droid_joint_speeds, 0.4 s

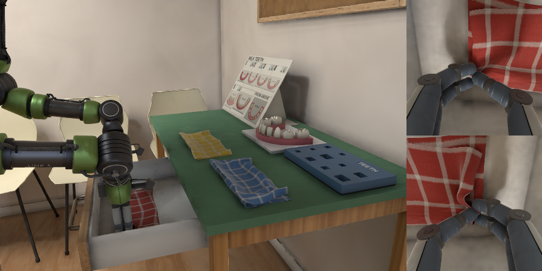R joints -6 -20 99 41 -79 86, 319 -126 695, 0 0 -100, 2 -100 0, 0, tips 0 -4 141, 12 6 144, -12 6 144. L joints -9 -19 99 41 -75 91, 320 113 695, 0 0 -100, 2 -100 0, 0, tips 0 5 142, 12 -6 144, -12 -7 145. Torso joints 642. Base. Camera 333 -838 1147, 26 92 -30, 96 -28 -4

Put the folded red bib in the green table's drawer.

[0.00, 0.02, -0.05, 0.00, 0.02, -0.02, 1.00, 0.000, 0.000, 0.000, 0.000, 0.000, 0.000, 0.000, 0.000, 0.000, 0.00, 0.02, -0.04, 0.00, 0.02, -0.02, 1.00, 0.000, 0.000, 0.000, 0.000, 0.000, 0.000, 0.000, 0.000, 0.000, 0.000, 0.000, 0.000, 0.000]
